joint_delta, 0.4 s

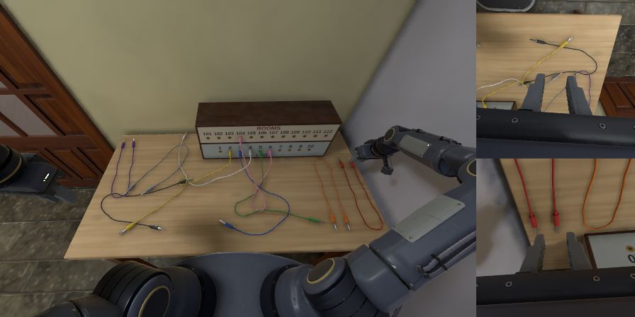R joints 49 42 24 75 -30 40 -22, 547 -512 124, 35 1 -94, -4 100 0, 29. L joints -16 -28 -24 109 -30 88 -11, 239 391 383, 11 0 -99, 5 100 1, 28. Torso joints 586. Base. Head 0 52. Camera 46 0 772, 61 0 -79, 0 -100 0

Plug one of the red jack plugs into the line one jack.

R506618501459488345481500 B500500500
